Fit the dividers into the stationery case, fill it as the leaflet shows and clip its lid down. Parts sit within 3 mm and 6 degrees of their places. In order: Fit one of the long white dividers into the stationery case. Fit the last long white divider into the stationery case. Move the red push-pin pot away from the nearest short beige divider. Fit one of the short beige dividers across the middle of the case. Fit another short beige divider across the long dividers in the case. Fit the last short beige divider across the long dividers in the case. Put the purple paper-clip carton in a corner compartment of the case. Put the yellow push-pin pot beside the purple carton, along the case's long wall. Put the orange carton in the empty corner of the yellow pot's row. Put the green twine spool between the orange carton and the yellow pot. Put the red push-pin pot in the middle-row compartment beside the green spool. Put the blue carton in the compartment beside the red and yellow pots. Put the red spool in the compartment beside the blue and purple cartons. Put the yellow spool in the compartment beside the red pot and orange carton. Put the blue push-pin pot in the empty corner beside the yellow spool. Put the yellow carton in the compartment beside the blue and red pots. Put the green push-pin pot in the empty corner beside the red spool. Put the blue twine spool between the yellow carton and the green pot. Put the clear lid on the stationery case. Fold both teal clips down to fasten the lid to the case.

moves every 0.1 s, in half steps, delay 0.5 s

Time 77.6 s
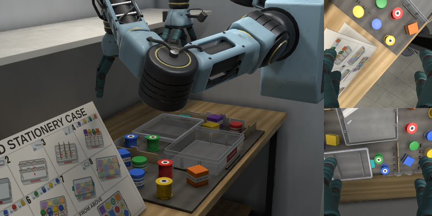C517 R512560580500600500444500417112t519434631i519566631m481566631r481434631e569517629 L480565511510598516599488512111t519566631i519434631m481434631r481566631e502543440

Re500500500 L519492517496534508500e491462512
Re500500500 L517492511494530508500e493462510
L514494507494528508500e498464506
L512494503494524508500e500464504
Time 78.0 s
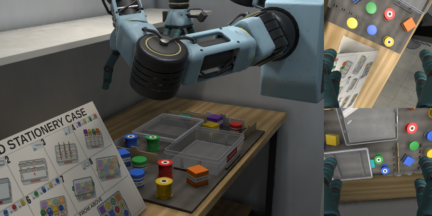C517 R512560580500600500444500417112t519434631i519566631m481566631r481434631e569517629 L483563517508599512599493489111t519566631i519434631m481434631r481566631e499538443

L510496499494522508500e502468502
L508494496494520506500e504466498
L508496494494518506500e504470500
L506496492494514504500e506472496
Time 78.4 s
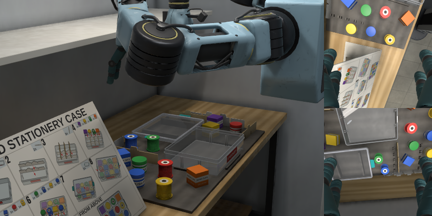C517 R512560580500600500444500417112t519434631i519566631m481566631r481434631e569517629 L485562520505600508596497471111t519566631i519434631m481434631r481566631e498532444

L507496490494512504500e506476496
L505496490496510504500e506482498
L502496492496508504500e506482496
L502498494e504488498
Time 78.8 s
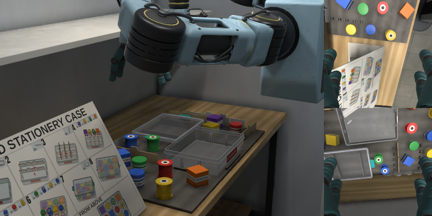C517 R512560580500600500444500417112t519434631i519566631m481566631r481434631e569517629 L486562519503600504592499461111t519566631i519434631m481434631r481566631e498527444

L502498496498504502500e504488498
L502498496498504502500e502492500
Le502492500
hold
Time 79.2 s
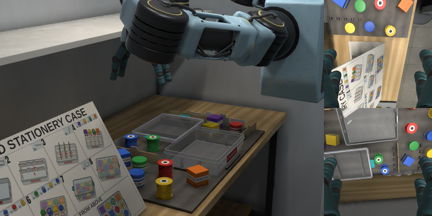C517 R512560580500600500444500417112t519434631i519566631m481566631r481434631e569517629 L487562517501600501589500455111t519566631i519434631m481434631r481566631e499524444

hold
hold
hold
hold
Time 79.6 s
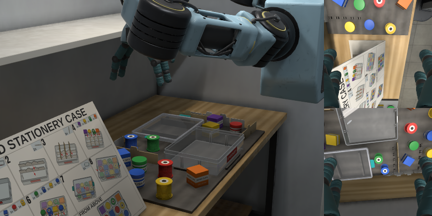C517 R512560580500600500444500417112t519434631i519566631m481566631r481434631e569517629 L487562517500600500588500453111t519566631i519434631m481434631r481566631e500522443

hold
L506498500
L508498500
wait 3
R513510513t500502500i500498500m500498500r500502500 L495518512t500498500i500502500m500502500r500498500
R525520525t500504501i500493502m500493502r500507502 L489538523t500495501i500507502m500507502r500493502
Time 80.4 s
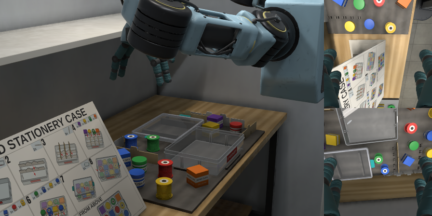C517 R512560580500600500444500417112t519434631i519566631m481566631r481434631e569517629 L487562517500600500588500453111t519566631i519434631m481434631r481566631e500522443

R532528538500498500500t500515504i500476505m500476505r500524505 L484556535t500485504i500524505m500524505r500476505
R535532544t500504500i500496500m500496500r500504500 L482562541t500496500i500504500m500504500r500496500
R535532544i500501498m500501498r500499498 L480564541t500499499i500500498m500500498r500500498
R536534542t500498497i500506496m500506496r500494496 L480564539t500502498i500495497m500495497r500505497
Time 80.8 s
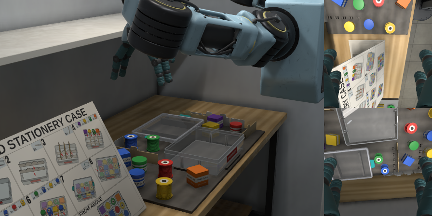C517 R512560580500600500444500417112t519435631i519565631m481565631r481435631e570517629 L487562517500600500588500453111t519566631i519434631m481434631r481566631e500522443

R536532542500498500500t500501499i500501498m500501498r500499498 L480566539t500499499i500499498m500499498r500501498
R538532542t500503499i500498499m500498499r500502499 L480568539t500497499i500502499m500502499r500498499
R537534544t500505500i500496500m500496500r500504500 L480580539t500497499i500503499m500503499r500497499
R535534544t500504501i500494501m500494501r500506501 L482596539t500496500i500504500m500504500r500496500e473510548
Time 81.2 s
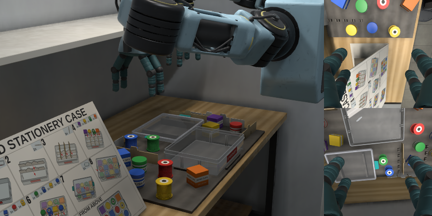C517 R517565586500600500444500417097t519442632i519555633m481555633r481445633e575520635 L484571523500600499588500453097t519558632i519444633m481444633r481555633e497522448

R536534542500498500500t500515501i500476501m500476501r500524501 L480612541t500495500i500505500m500505500r500495500e471516554
R536534542t500504500i500496500m500496500r500504500 L478622541t500493501i500511501m500511501r500490501e470520560
R536534542t500502499i500499499m500499499r500501499 L477620543t500496500i500504500m500504500r500496500e470526566
R536534542t500503499i500496499m500496499r500504499 L477610543t500494501i500509501m500509501r500491501e474526565
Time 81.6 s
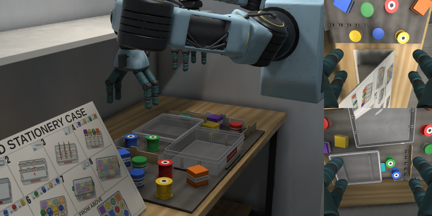C517 R522570593500600500445500416095t519445631i519555631m481555631r481445631e582524641 L480582529500600499588499453094t519555631i519445631m481445631r481555631e493522454

R536534540500498498500t500515500i500478498m500478498r500522498 L477586545t500483499i500524498m500524498r500475498
R536534540t500505500i500497500m500497500r500503500 L475562547t500496500i500503500m500503500r500497500
R536534542t500506499i500495499m500495499r500505499e545510517 L475534549i500500499m500500499r500500499
R536534542500498500500t500499500i500506500m500506500r500494500 L473516548502500500500t500501500i500495500m500495500r500505500
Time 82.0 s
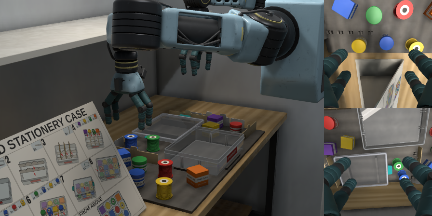C517 R528576600499600500446500416077t519452632i519545632m481545632r481455632e589527646 L476601535500600499588499453080t519549632i519452632m481452632r481548632e488525463

R536536540 L473504547
R536536540t500501500i500501500m500501500r500499500 L475500545t500496500i500503500m500503500r500497500
R536536542t500502500i500499500m500499500r500501500 L478498539t500500499i500501500m500501500r500499500
R536536542502498500500t500505500i500496500m500496500r500504500 L480498535t500493499i500512499m500512499r500488499
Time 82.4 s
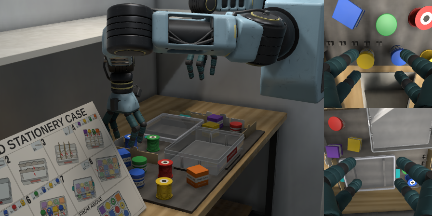C517 R533581606500600500447500415059t519461631i519536632m481536632r481464632e596530649 L472612542500600499588499453064t519542632i519462632m481462632r481538632e485528473

R535538544t500507499i500488498m500488498r500512498 L482498533t500496500i500504500m500504500r500496500
R538540542t500504500i500496500m500496500r500504500 L484498533t500492500i500511499m500511499r500489499
R536538542500498500500t500505499i500493499m500493499r500507499 L482500533t500482497i500524494m500524494r500476494
R538540542t500514497i500482496m500482496r500518496 L482502533t500496499i500506499m500506499r500494499
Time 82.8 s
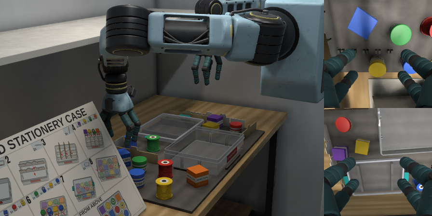C517 R538587613500600500447499415060t519462631i519538631m481538631r481462631e604532651 L468613550501600500588499453061t519539631i519461631m481461631r481539631e484530480

R536540542t500504500i500494500m500494500r500506500 L482506533t500488498i500516496m500516496r500485496
R536540542t500511498i500484496m500484496r500516496 L482508533t500502501i500493502m500493502r500507502
R535540544t500498502i500505502m500505502r500495502 L482510533t500501501i500493502m500493502
R536538542500498500500i500503502m500503502r500497502 L480512533t500503501i500494502m500494502r500505502
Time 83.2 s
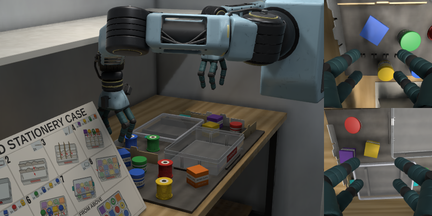C517 R543593620500600500448500415047t519468631i519531631m481531631r481469631e613534653 L464613555501600500588499453039t519529631i519474630m481474630r481526630e483531486

R538540542t500498501 L480512533t500500501i500498501m500498501r500502501e505514546
R536540542t500503500i500500501m500500501r500500501 L480514533t500496501i500503501m500503501r500498501e505512548
R536540542502498500500t500507498i500490497m500490497r500510497 L480514535t500501500i500500501m500500501r500500501
R536540542t500504500i500495500m500495500r500505500 L480514535t500494498i500510497m500510497r500489497
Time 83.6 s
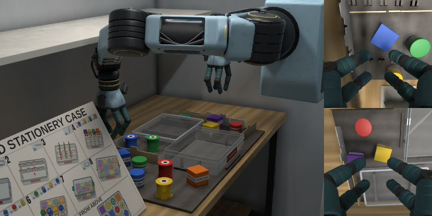C517 R549600627500600500449499414023t519478629i519518629m481518629r481482629e621537653 L461614561501600500588499453030t519524630i519478630m481478630r481522630e483533492

R536540542i500499500m500499500r500501500 L480514535t500495500i500504500m500504500r500496500
R536542540t500506499i500490497m500490497r500510497 L480512535t500492498i500512496m500512496r500489496
R536540540500498500500t500503501i500498501m500498501r500502501 L478510537t500499501i500501501m500501501r500499501
R536542542t500503501i500497501m500497501r500503501 L480510535t500498499i500504499m500504499r500496499
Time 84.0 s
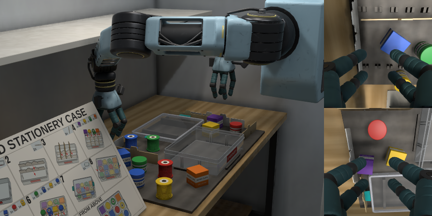C517 R554606634500600499450499414026t519479630i519521631m481521631r481479631e628538652 L458617566501600500588499453030t519523631i519477631m481477631r481523631e484535499

R534540540t500502501i500500502m500500502r500500502 L486508525t500487496i500518493m500518493r500482493
R532538538t500505498i500493498m500493498r500507498 Lt500497499i500504499m500504499r500497499
R523526525t500513494i500481491m500481491r500519491 Lt500489496i500516493m500516493r500484493
Rt500503499i500495498m500495498r500505498 Lt500506503i500489504m500490504r500509504
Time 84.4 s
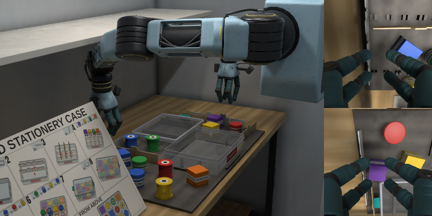C517 R560613641500600500450500413013t519484630i519513629m481513629r481487629e633539651 L454619572501600500588499453015t519517630i519486629m481486629r481515629e487538507

Rt500506498i500491496m500491496r500509496 L500498496r500509504
Rt500495503i500508504m500507503r500493503 Li500489505
Lm500495502
Ri500508503 Li500498501
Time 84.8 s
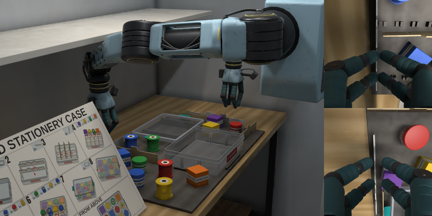C517 R564619647500600499451499413002t519490629i519508629m481508629r481492629e637540650 L453620576501600500588499453000t519511628i519495626m481493627r481507627e488541512

hold
hold
L500498496
R500496496 L498498494
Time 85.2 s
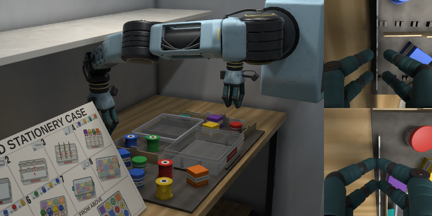C517 R565620648500600500451500413004t519489630i519509630m481510630r481490630e638540650 L452620576500600500588500453014t519516631i519485631m481485631r481515631e488541512

hold
hold
R502498496
hold
hold
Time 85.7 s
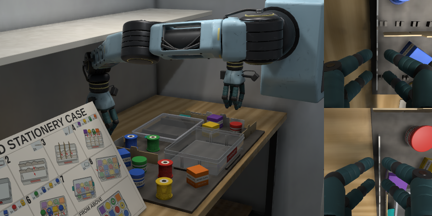C517 R565620648500600500451500413010t519487631i519513631m481513631r481487631e638540650 L452620576500600500588500453015t519516631i519484631m481484631r481516631e488541512

hold
R500516496500498500500
R498534496
R498550496
R498556498e472508506
R500556498502500500500e476512505
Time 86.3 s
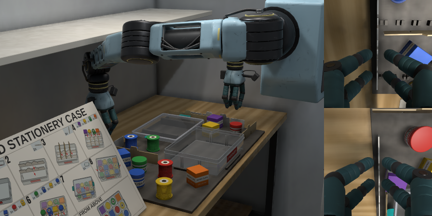C517 R565620647500600500451500413010t519487631i519513631m481513631r481487631e638540650 L452620575500600500588500453015t519516631i519484631m481484631r481516631e488541512

R500552498e476510505
R502544496
R500534498t500505500i500495500m500496500r500504500
R500522498
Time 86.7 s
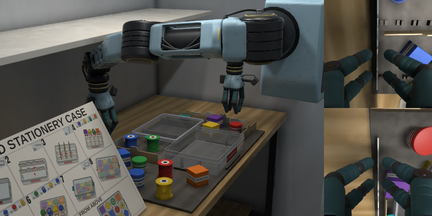C517 R565626647500600499451500413010t519487631i519513631m481513631r481487631e636542650 L452620575500600500588500453015t519516631i519484631m481484631r481516631e488541512

Rt500505500m500496500r500504500
Rt500505500i500495500m500496500r500504500
Rt500505500i500495500m500496500r500504500
Rt500499500i500501500m500498500r500504500
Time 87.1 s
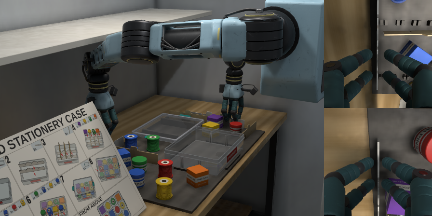C517 R565634647500600500451500413009t519488631i519513631m481512631r481488631e632543651 L452620575500600500588500453015t519516631i519484631m481484631r481516631e488540512

R502500498t500503498i500495497m500495498r500504498
Rt500508495i500487493m500488494r500511494
R502498498t500513493i500480489m500482490r500517490
R500484498i500481490m500482490r500517490
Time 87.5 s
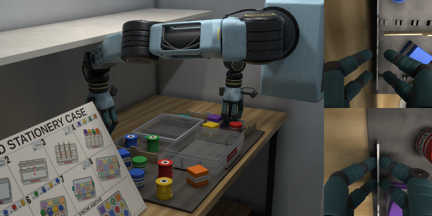C517 R565635647500600500451500413000t519493632i519508632m481508631r481492631e632544651 L452620575500600500588500453015t519516631i519484631m481484631r481516631e488540512

R500468498
R500442498t500511495
R502422496
R500410494r500516492
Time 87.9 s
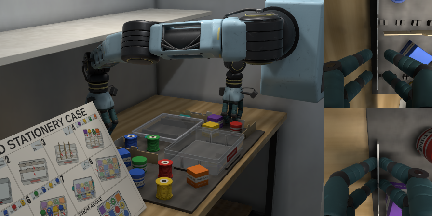C517 R565636647500600500451500413000t519494630i519507630m481507631r481494630e632544651 L452620575500600500588500453015t519516631i519484631m481484631r481516631e488540512

R499412488500498500500
R494430474500484500500
R490452459500470500500
R485470447500456500500
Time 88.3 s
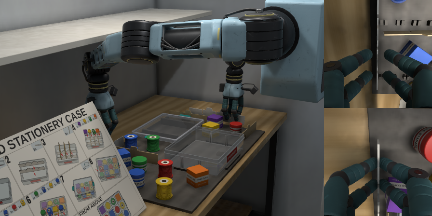C517 R565629647500600500451500413000t519494630i519507630m481507630r481494630e635542650 L452620575500600500588500453015t519516631i519484631m481484631r481516631e488540512

R482482439500450498500
R482488433500448498500
R482492431500448500500
R482494431498448500500
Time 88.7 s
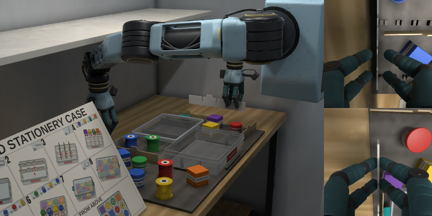C517 R564617644499600500457500410000t519494630i519507630m481507630r481494630e637539650 L452620575500600500588500453015t519516631i519484631m481484631r481516631e488540512

R482494431498448500500
R482494431498448500500e453500507
R480494431500450500500e448498507
R480496431500450500500
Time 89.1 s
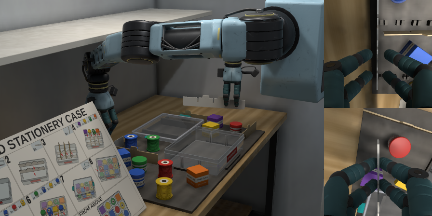C517 R561614635500600501483501401000t519494630i519507630m481507630r481494630e633540651 L452620575500600500588500453015t519516631i519484631m481484631r481516631e488540512

R482498431500448500500
R482500431500448500500
R482500431498448502500
R482500431498448502500
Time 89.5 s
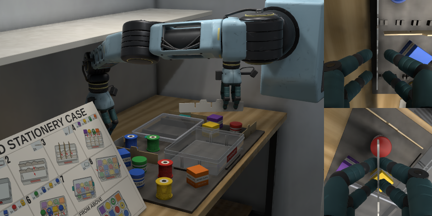C517 R558614624500600500511500401000t519494630i519507630m481507630r481494630e627540652 L452620575500600500588500453015t519516631i519484631m481484631r481516631e488541512

R482502431498448500500
R482504431500448500500
R482506431500448500500
R482506431500450500500
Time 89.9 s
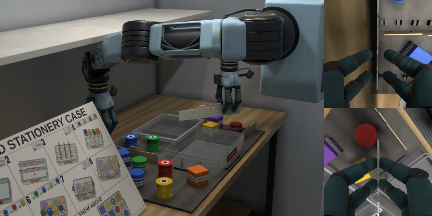C517 R555614613500600500539500408000t519494630i519507630m481507630r481494630e618541653 L452620575500600500588500453015t519516631i519484631m481484631r481516631e488540512

R482506431500450500500
R482506431500448500500e429502482
R484510435498450502500
R487518449498462502500
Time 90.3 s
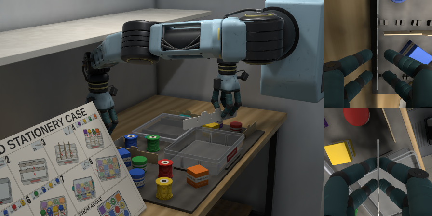C517 R552614603500600500563500423000t519494630i519507630m481507630r481494630e608542652 L452620575500600500588500453015t519516631i519484631m481484631r481516631e488540512

R492526463498474502500 L502500498
R497522480
R501514490500494500500
hold
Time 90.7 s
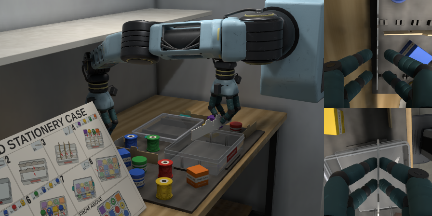C517 R548616592500600500582500443000t519494630i519507630m481507630r481494630e596543649 L452620575500600500588500453015t519516631i519484631m481484631r481516631e488540512

hold
hold
R500498500i500482491r500517491
R500500500
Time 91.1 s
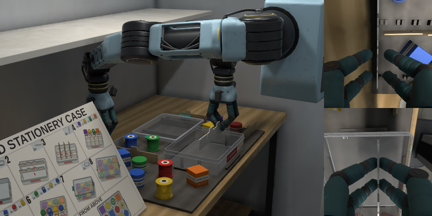C517 R547619588500600500588500453000t519494630i519507630m481507630r481494630e592545647 L452620575500600500588500453015t519516631i519484631m481484631r481516631e488541512

R500506502502500504500
R500516504502498506500 L502500498
R500524504 L502516498
R502528502 L502534500
R502528500 L502548500
R500530500 L502554498
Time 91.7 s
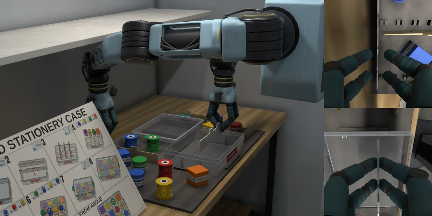C517 R547619588500600500588500453000t519494630i519507630m481507630r481494630e592545647 L452620575500600500588500453015t519516631i519484631m481484631r481516631e488541512

R500530498 L504556498
R502532498 L502552498
R502536498 L502544498
R502546500 L502534498t500496500i500505500m500505500r500496500
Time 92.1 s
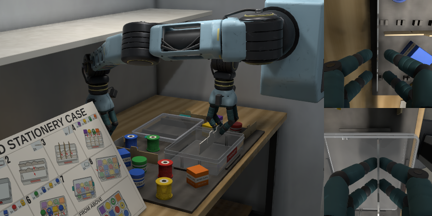C517 R547623588498600500589502454000t519494630i519507630m481507630r481494630e592547646 L452623575500600500588500453015t519516631i519484631m481484631r481516631e489543513

R502552500 L502522500
R500536500t500509496i500486493m500487494r500513494 L502512500t500496500m500505500r500496500
R502522498t500503499i500495498m500495498r500504498 Lt500496500i500505500m500505500r500496500
R502512498t500499500i500501500m500501500r500499500 Lt500496500i500505500m500505500r500496500
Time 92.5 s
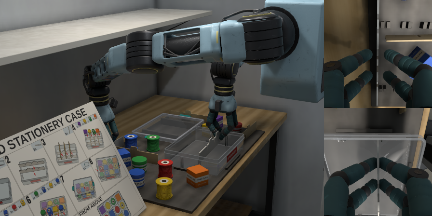C517 R547627588498600501589502454000t519494630i519507630m481507630r481494630e592549646 L452632575501600500588499453015t519516631i519484631m481484631r481516631e492549516

Rt500497500i500503500m500503500r500497500 Lt500496500m500505500r500496500
R502498500t500496500i500504500m500505500r500496500 Lt500496500i500505500m500505500r500496500
R500476500 Lt500501500i500501500m500502500r500495500
R502450500t500497500i500503500r500497500 L502496498t500498499i500505498m500505498r500496498
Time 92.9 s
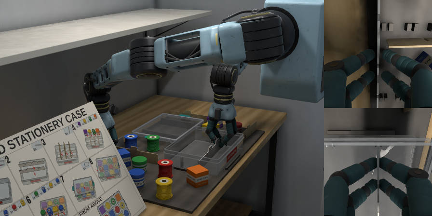C517 R547634588498600500589502454000t519494630i519507631m481507630r481494630e592553645 L452636576501600500588499453007t519512631i519489631m481488631r481512631e493551517

R502428500t500497500m500502500r500497500 L502484496t500493496i500512493m500512493r500489494
R502418500502502500500t500497500i500503500m500502500r500497500 L502468498t500488494i500518490m500519489r500482490
R506430506502512500500m500502500 L502442498t500488494i500518490r500482490e485458485
R509450515500522500500t500497500i500503500m500503500r500497500 L504422498i500517491
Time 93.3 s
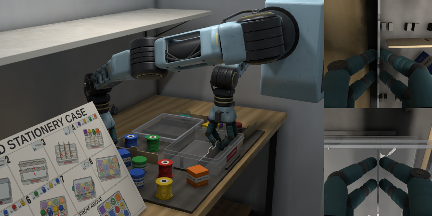C517 R547635588498600500589502454004t519490631i519511631m481510630r481490630e592553645 L452636575500600500588500453000t519508631i519492632m481493632r481509631e493551517

R515470525500536500500 L514406497
R518484533500544498500t500497500i500503500m500503500r500497500 L534402498
R520490537500548498500 L570420500t500489495
R520494537498550498500t500498500i500503500m500503500r500497500 L606446502
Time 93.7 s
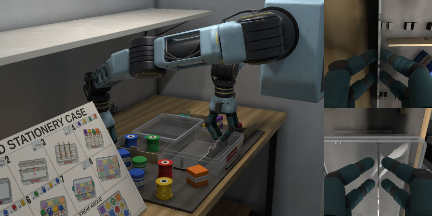C517 R547624589497600501588503453011t519486631i519513631m481513630r481487630e593547647 L452633575500600500588500453000t519507630i519494630m481494631r481507631e491548516

R522496537500552500500e543492513 L634470502e490458469
R522496539500552500500t500498500i500502500m500503500r500497500 L648480505e495464482
R524496539500552500500 L654490503e500468496
R520496539500552500500t500497500i500502500m500502500r500498500 L654494503
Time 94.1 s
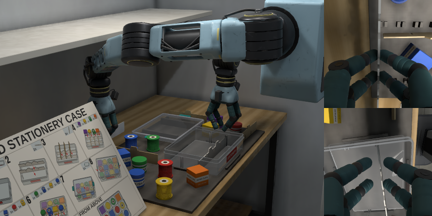C517 R549619593498600501578502437017t519483631i519516631m481516631r481484630e599546649 L454619576500600500588500453000t519507630i519494630m481494631r481507630e487538509

R518498539500552498500 L652498503
R518498539500552498500t500498500i500503500m500502500r500498500 L652498503
R520498539500550500500 L654502503
R522498539500550500500t500498500i500503500m500503500r500497500 L652506503e517496547
